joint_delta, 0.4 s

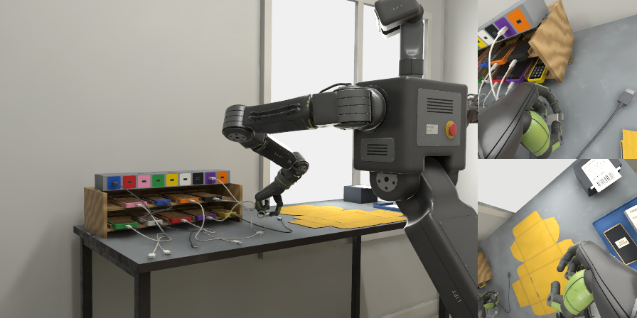R joints 118 79 -117 76 -51 76 -121, 471 -421 265, -3 91 -42, 55 -33 -77, 8, tips 17 30 107, 18 64 108, 6 44 74, -10 40 66, -21 39 59. L joints 84 28 -115 108 -141 82 -46, 488 116 30, 11 -13 -99, -80 -59 -1, 2, tips 13 -35 105, 22 -58 109, 6 -45 62, -10 -43 55, -22 -42 50. Torso joints 422. Base. Camera -742 1110 303, 82 -58 -5, -58 -82 1

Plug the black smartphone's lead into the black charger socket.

R500500500500500500500501t500500500i500500500m500500500r500500500l500500500 L466488482472459469505498t504493497i499510495m500500500r500500500l500500500 B500500500
